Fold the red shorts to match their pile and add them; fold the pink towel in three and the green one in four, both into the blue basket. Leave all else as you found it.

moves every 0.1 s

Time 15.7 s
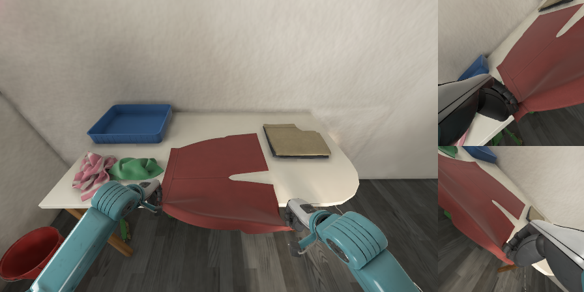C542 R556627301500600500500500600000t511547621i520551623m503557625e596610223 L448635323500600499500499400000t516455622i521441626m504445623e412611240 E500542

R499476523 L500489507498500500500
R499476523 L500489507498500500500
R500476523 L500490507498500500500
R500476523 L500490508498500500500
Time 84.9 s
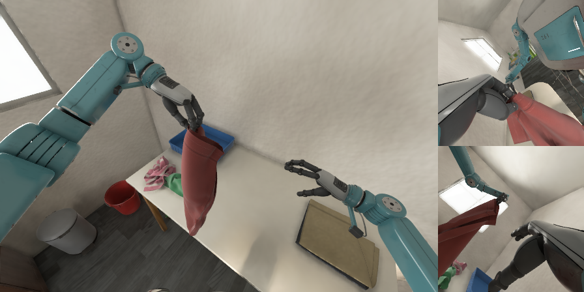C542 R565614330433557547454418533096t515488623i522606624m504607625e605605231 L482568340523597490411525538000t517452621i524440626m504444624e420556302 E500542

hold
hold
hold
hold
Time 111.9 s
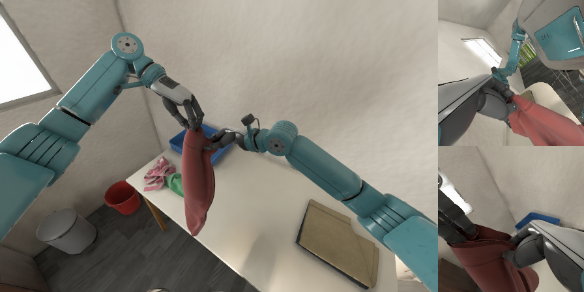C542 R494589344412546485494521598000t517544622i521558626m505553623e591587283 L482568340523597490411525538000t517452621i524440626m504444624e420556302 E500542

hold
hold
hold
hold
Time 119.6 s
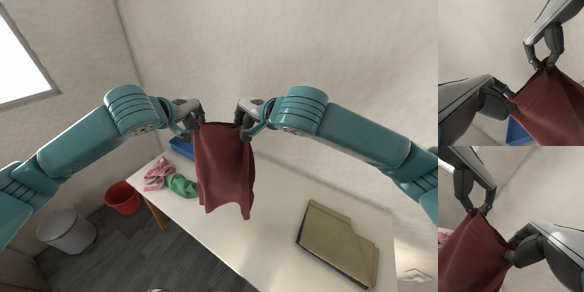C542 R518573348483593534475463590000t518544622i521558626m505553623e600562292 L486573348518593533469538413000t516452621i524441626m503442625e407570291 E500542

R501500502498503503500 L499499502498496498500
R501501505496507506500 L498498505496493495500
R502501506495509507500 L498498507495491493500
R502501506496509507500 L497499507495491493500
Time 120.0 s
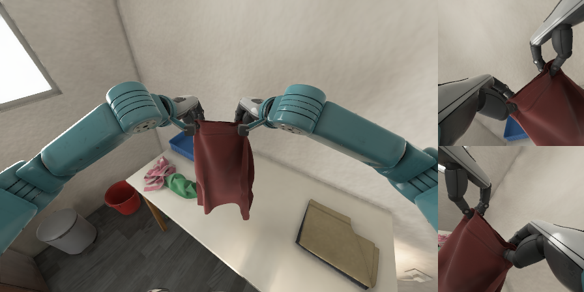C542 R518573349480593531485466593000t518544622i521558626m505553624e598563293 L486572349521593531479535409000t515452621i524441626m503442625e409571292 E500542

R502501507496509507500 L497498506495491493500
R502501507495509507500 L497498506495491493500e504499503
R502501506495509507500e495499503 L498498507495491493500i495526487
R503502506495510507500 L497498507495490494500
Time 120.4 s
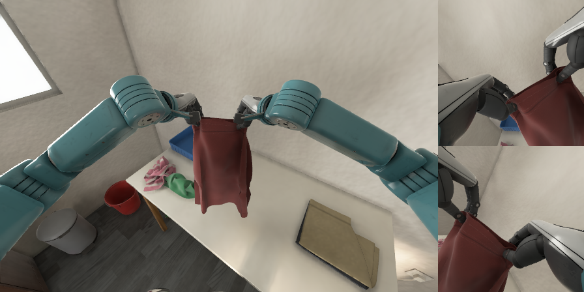C542 R518574351474592528499471596000t518544622i521558626m505553624e596564294 L486572352527592527494530405000t515452621i524441626m503442625e411571293 E500542

R503501507495510507500 L497498506495490494500
R503501507495510507500m500491495 L497498506495491493500
R503502506495509507500 L496498507495491493500t505472483
R504502506495509506500 L495498506495491494500
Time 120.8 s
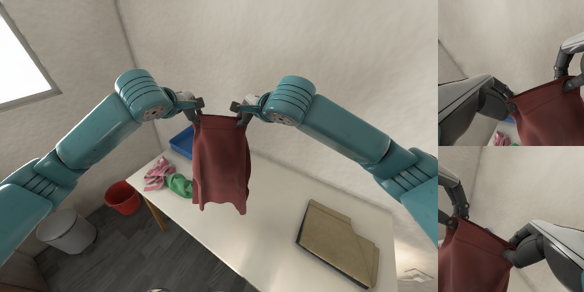C542 R518574354468591525514479597000t518544622i521558626m504553624e594565294 L486571354533591524510522403000t515452621i524441626m503441625e415571295 E500542

R504501504497506504500t503531482 L496498504497494496500
hold
hold
hold
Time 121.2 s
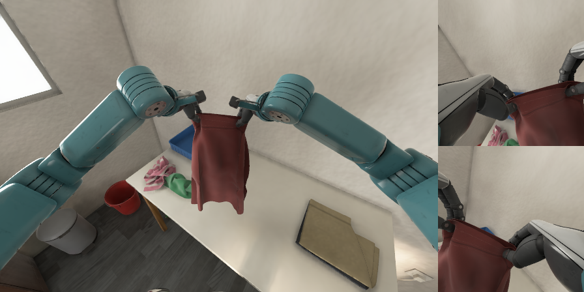C542 R518574355466591524519481596000t518544622i521558626m504553624e593565295 L486571355535591524515519403000t515452621i524441626m503441625e416572295 E500542

R503501501
hold
hold
hold
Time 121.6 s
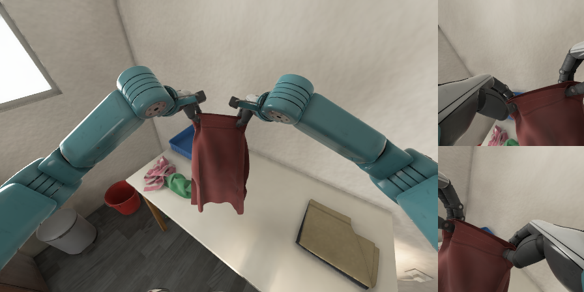C542 R518574355466591524519481596000t518544622i521558626m504553624e593565295 L486571355535591524515519403000t515452621i524441626m503441625e416572295 E500542

hold
hold
hold
hold
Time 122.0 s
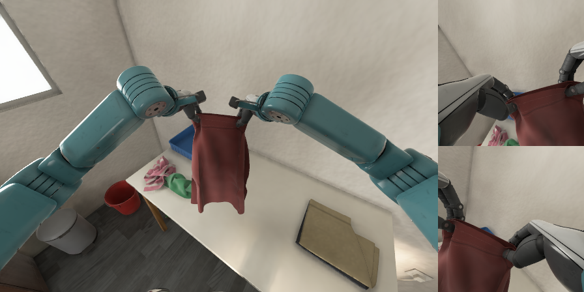C542 R518574355466591524519481596000t518544622i521558626m504553624e593566295 L486571355535591524515519403000t515452621i524441626m503441625e416572295 E500542

hold
hold
hold
hold
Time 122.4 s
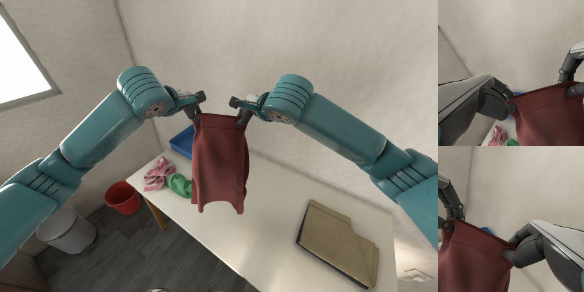C542 R518574355466591524519481596000t518544622i521558626m504553624e593566295 L486571355535591524515519403000t515452621i524441626m503441625e416572295 E500542

hold
hold
hold
hold
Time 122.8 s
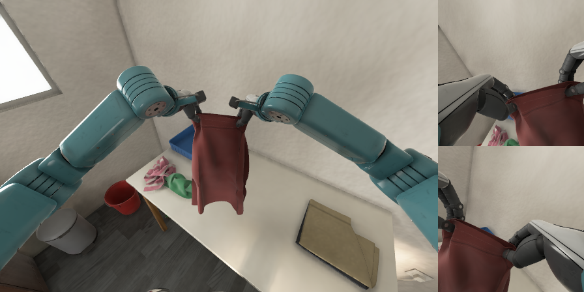C542 R518574355466591524519481596000t518544622i521558626m504553624e593566295 L486571355535591524515519403000t515452621i524441626m503441625e416572295 E500542

hold
hold
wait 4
R503499501500497495500 L497499501501503505500
R502499501501492489500 L498499501501507510500
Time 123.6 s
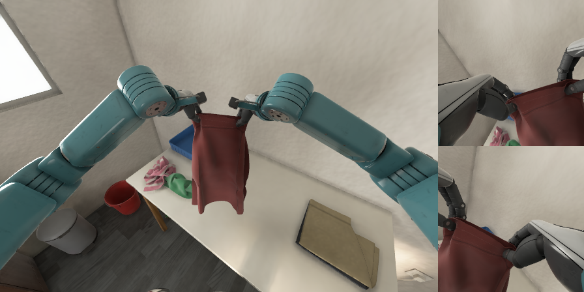C542 R519574355469592524515480597000t518544622i521558626m504553624e593565295 L486571355531592523511521403000t515452621i524441626m503441625e416571295 E500542

R501499501501489487500 L498499501501509512500
R501499500501489487500 L499500501501510512500
R501499500501489487500i498473487 L499500501502510512500
R500499500501489486500 L499499500502510511500
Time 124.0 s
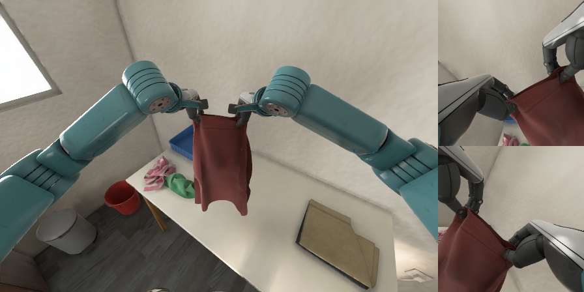C542 R519574355484596521495477597000t518544622i521558626m504553624e592561296 L486571355519596522494524403000t515452621i524441626m503442625e416567297 E500542

R499499500501489486500 L499499500501510511500
R499499500501489486500 L499500500501510512500
R500500501501489487500 L500500500502510512500
R500500500501489487500 L500500500502510512500
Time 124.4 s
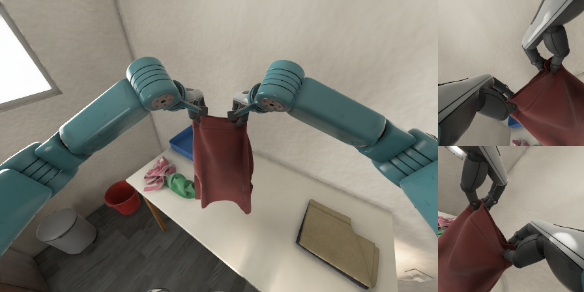C542 R518574355499598522475479594000t518544622i522558626m504553624e591556298 L486572355506597523477524406000t515452621i524441626m503442625e416564298 E500542

R500499500501489487500 L500500500501510512500
R499499500501489486500 L500500500501510512500
R499500500501488486500 L500500500501510512500
R499500499501489487500t502531482e499489502 L500500500501509511500
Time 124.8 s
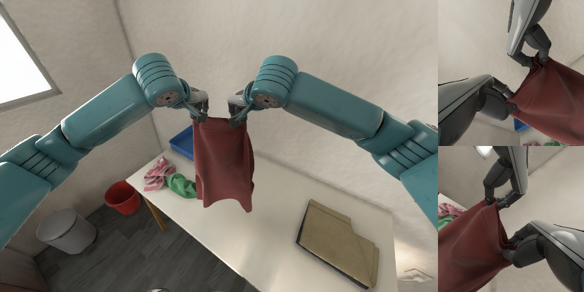C542 R518574355514596525456484588000t519544622i522558626m504553624e589553299 L487572355493597525460520410000t515452621i524441626m503442625e417560299 E500542

R500500500500493492500 L499501499501506507500
R501500500 L499500499500503503500
Rm501491495 L498500500
hold
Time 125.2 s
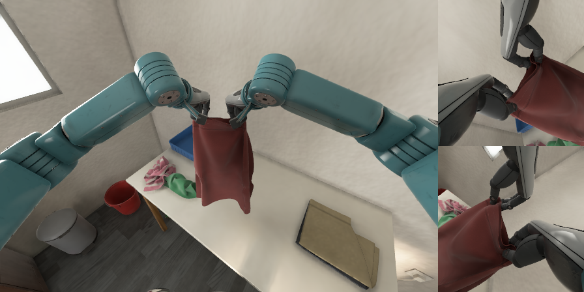C542 R518573355517595525451486586000t519544622i522558626m505553624e589551300 L487572355490596525456519412000t515452621i524441626m503442625e417559300 E500542

Rt502531482
hold
hold
hold
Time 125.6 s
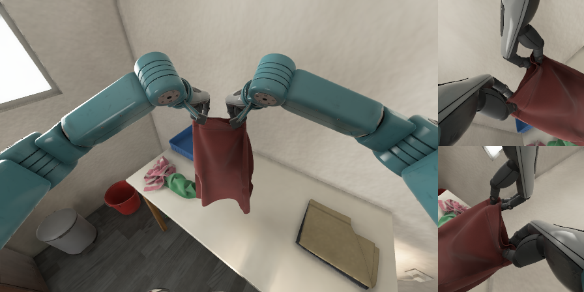C542 R518573355517595525451486586000t519544622i522558626m506553624e589551300 L487572355490596525456519412000t515452621i524441626m503442625e417559300 E500542

Rm499490495
hold
hold
Rt502532482i497472486
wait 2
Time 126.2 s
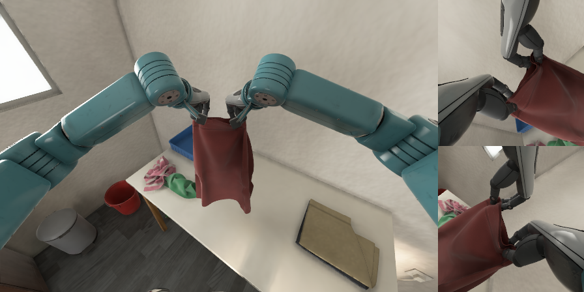C542 R518573355517595525451486586000t519545622i522559626m504552624e589551300 L487572355490596525456519412000t515452621i524441626m503442625e417559300 E500542

hold
hold
hold
hold
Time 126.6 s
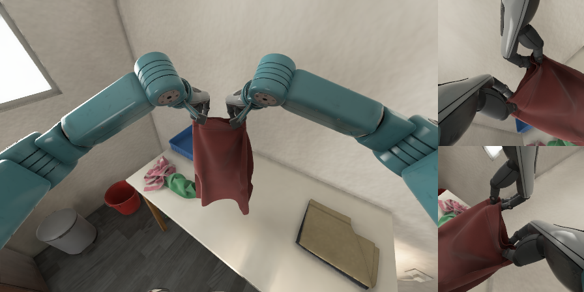C542 R518573355517595525451486586000t519545623i523559626m504552624e589551300 L487572355490596525456519412000t515452621i524441626m503442625e417559300 E500542

hold
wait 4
B500499498
B499495491
B497488479
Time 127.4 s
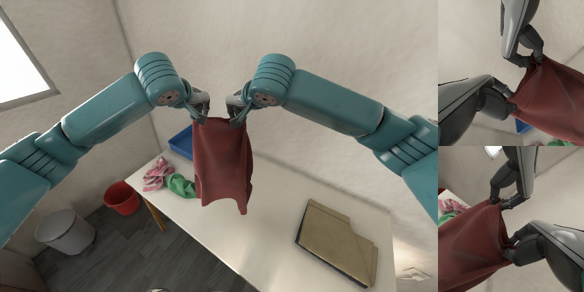C542 R518573355517595525451486586000t519545623i523559626m504552624e590551300 L487572355490596525456519412000t515452621i524441626m503442625e418559300 E500542

B495480465
B493473453
B491468444
B490463436
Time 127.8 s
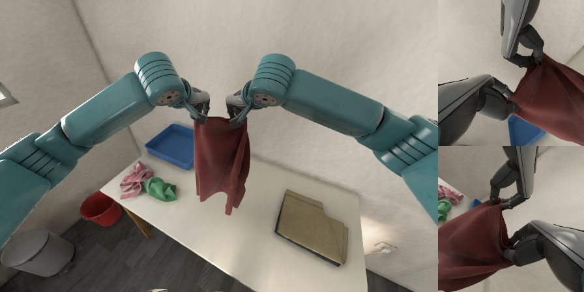C542 R518574355517595525451486586000t519545623i523559626m504552624e589551300 L487572355490596525456519412000t515452621i524441626m503442625e417559299 E500542

B489460430
B488459427
B487459426
B488460428
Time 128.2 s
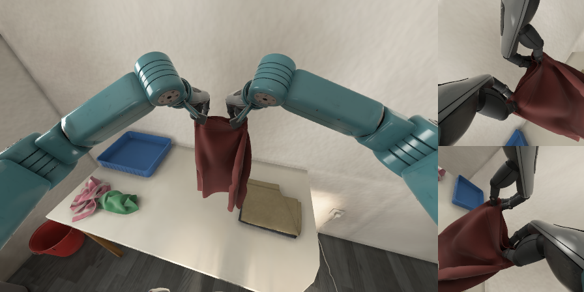C542 R518574355517595525451486586000t519545623i523559626m504552624e589551299 L486572355490596525456518412000t516452621i524441626m503442625e417559299 E500542

B489462433
B490466440
B492471449
B494477460
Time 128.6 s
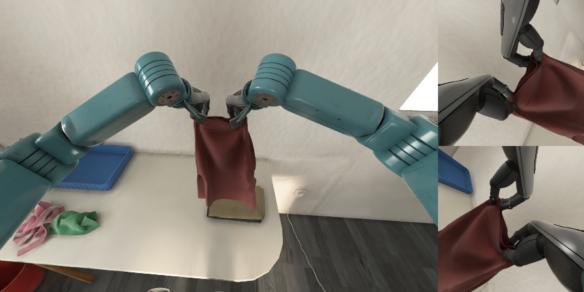C542 R518573355517595525451486586000t519545623i523559626m504552624e588551300 L486572355490596525456518412000t516452621i524440626m503442625e417559300 E500542

B496484472
B498492485
hold
hold
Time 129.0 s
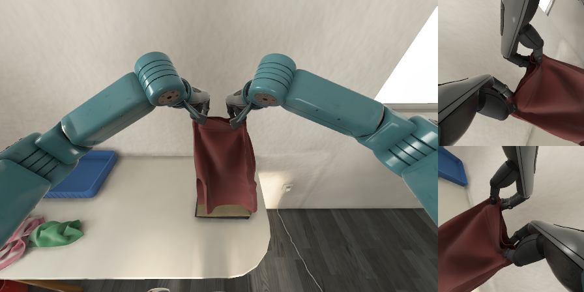C542 R518573355517595525451486586000t519545623i523559626m504552624e588551300 L486572355490596525456518412000t516452621i524440626m503442625e417559300 E500542

hold
hold
hold
hold
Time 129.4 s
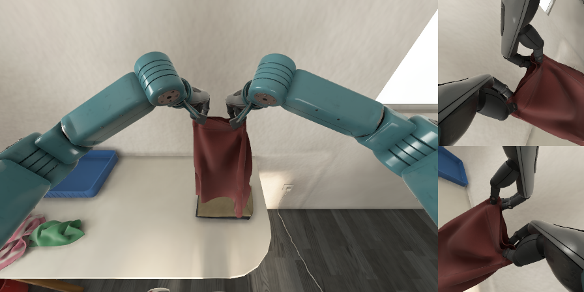C542 R518573355517595525451486586000t519545623i523559626m504552624e589551300 L486572355490596525456519412000t516452621i524440626m503442625e417559300 E500542

hold
hold
R500500500 L500499500500500500500
hold
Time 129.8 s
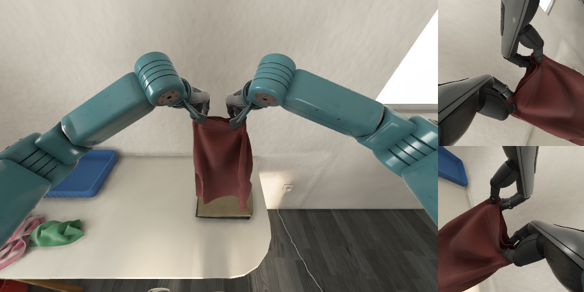C542 R518573355517595525451486586000t519545623i523559626m504552624e589551300 L487572355490596525456519412000t516452621i523440626m503442625e418559300 E500542

hold
hold
hold
hold
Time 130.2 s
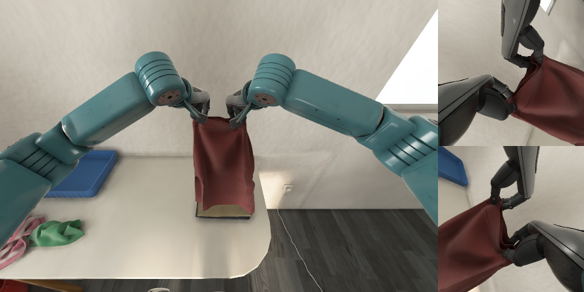C542 R518573355518595525451486586000t519545623i523559626m504552624e589551300 L487572355490596526457519412000t516452621i523440626m503442625e418559300 E500542

hold
hold
hold
hold
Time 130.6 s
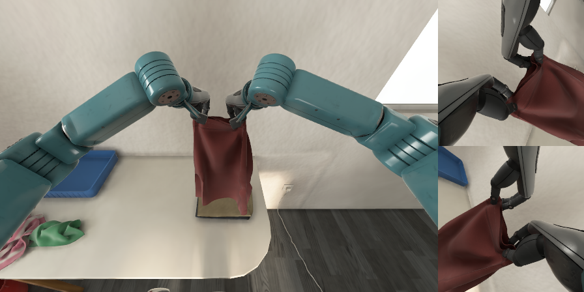C542 R518573355517595525451486586000t519545623i523559626m504552624e589551300 L487572355490596526457519412000t516452621i523440626m503442625e418559300 E500542

hold
hold
R503504514505500502500 L501505514505500499500
R505509529510501504500 L503509529510500498500
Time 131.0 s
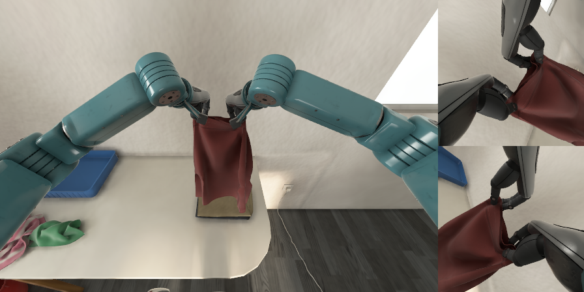C542 R518574357517595528451483586000t519545623i523559626m504552624e589551300 L487572357491595528457522412000t516452621i523440626m503442625e418560300 E500542

R506512536512502505500 L504512536512500497500
R506511536513502505500t502532481 L504511536512499497500
R505510534513502505500 L503511533512499497500
R505510532513502505500 L503510531513500497500
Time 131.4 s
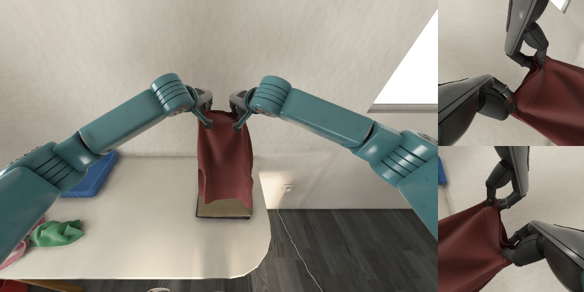C542 R520578372511589544455465583000t519545623i523559626m504552624e590558298 L489576372494590543460537416000t516452621i523440626m503442625e420565299 E500542

R505509530513502505500 L503510530513500497500
R504509529513501505500e498514497 L502510529513500497500
R504509528511501503500e495510499 L502509528511500498500
R503508527509500501500 L503508527509500499500
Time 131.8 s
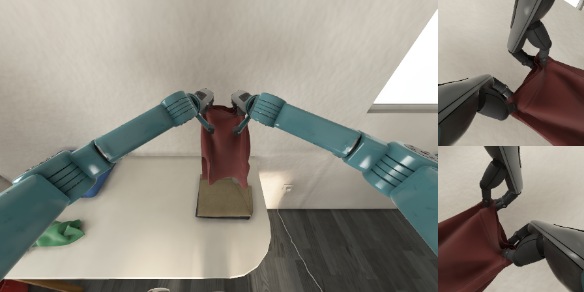C542 R522582385508581558459450576000t519545623i523559626m504552624e588563297 L490580385497582558462553424000t516451621i523440626m503442625e423570298 E500542

R503508526508500501500 L502507527508500500500
R503507526508500501500 L502508526508500500500
R503507525508500500500 L502508524508500500500
R502507523507500500500 L502507523508501500500e513501502
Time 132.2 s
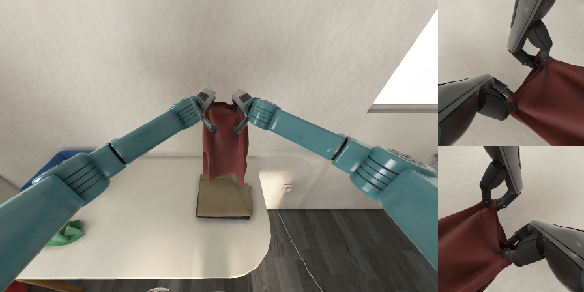C542 R523584396508574566459441570000t519545623i523559626m504552624e584566298 L492583396497575566463561430000t516451621i523440626m503442625e430572299 E500542

R502506522507500500500 L502506522507501500500
R502506521508500501500 L501506522507500500500
R502506520508500501500 L501506520508500500500
R502506517507500500500 L501506517508500500500
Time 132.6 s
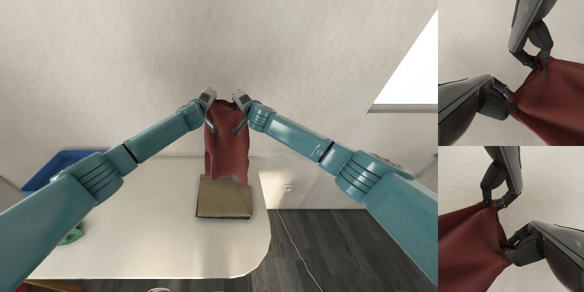C542 R524587406507567574460434564000t519545623i523559626m504552624e577570299 L492585406497567574462568437000t516451621i523440626m503442625e437572300 E500542

R501504510 L500504511
R500501503502500500500
R500499500
L500499499
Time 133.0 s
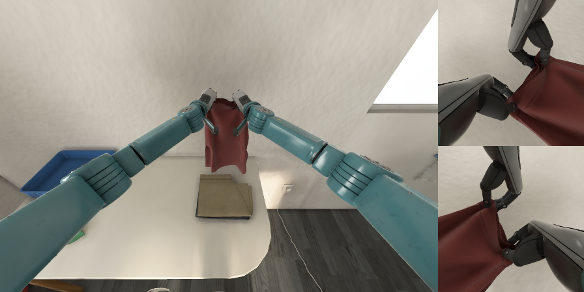C542 R525588409507564576459432561000t519545623i523559626m504552624e574571299 L493586409497564576463570439000t516451621i523440626m503442625e440573299 E500542

hold
hold
hold
hold
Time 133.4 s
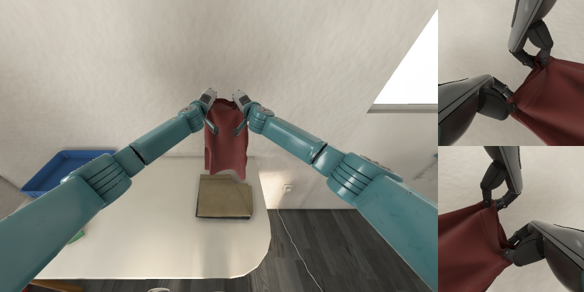C542 R525588409507564576460432561000t519545623i523559626m504552624e574571298 L493586409497564576463570439000t516451621i523440626m503442625e440573299 E500542

hold
hold
hold
hold
